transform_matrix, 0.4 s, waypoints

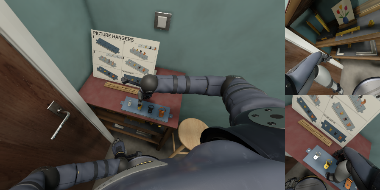R 434 -137 942, -20 30 -93, 82 -48 -33, 41, tips 15 17 124, 15 101 125, 6 44 74, -10 40 66, -21 39 60. L 291 45 641, 0 0 -100, -100 0 0, 96, tips 15 12 123, 21 -106 124, 4 -106 125, -13 -107 122, -28 -104 102. Base. Head -21 57. Camera 115 -25 1535, 50 -20 -84, -37 -93 0
right matrix: 0.542 0.817 -0.197 0.434 0.826 -0.476 0.301 -0.137 0.153 -0.326 -0.933 0.942; gripper: 0.041; thumb: 0.015 0.017 0.124; index: 0.015 0.101 0.125; middle: 0.006 0.044 0.074; ring: -0.010 0.040 0.066; little: -0.021 0.039 0.060
left matrix: 0.001 -1.000 -0.001 0.291 -1.000 -0.001 0.000 0.045 0.000 0.001 -1.000 0.641; gripper: 0.096; thumb: 0.015 0.012 0.123; index: 0.021 -0.106 0.124; middle: 0.004 -0.106 0.125; ring: -0.013 -0.107 0.122; little: -0.028 -0.104 0.102
base: 0.000 0.000 0.000
head: -0.375 1.003

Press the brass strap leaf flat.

right matrix: 0.656 0.699 -0.284 0.436 0.750 -0.565 0.343 -0.138 0.079 -0.438 -0.895 0.936; gripper: 0.037; index: 0.015 0.097 0.126; ring: -0.009 0.040 0.066; little: -0.021 0.038 0.060
head: -0.374 1.001
